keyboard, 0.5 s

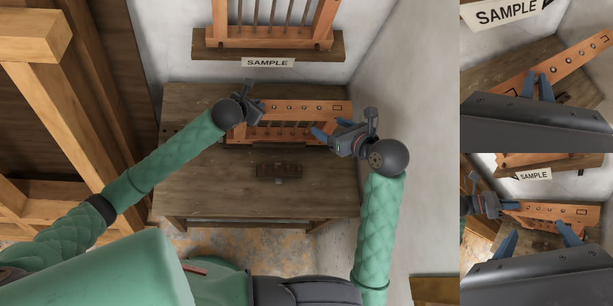R 279 850 403, -43 61 67, 89 15 43, 78. L 98 962 535, 50 68 53, 73 -1 -68, 11. Base. Camera 1271, 0 94 35, 100 0 0

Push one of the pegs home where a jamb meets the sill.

L> z17
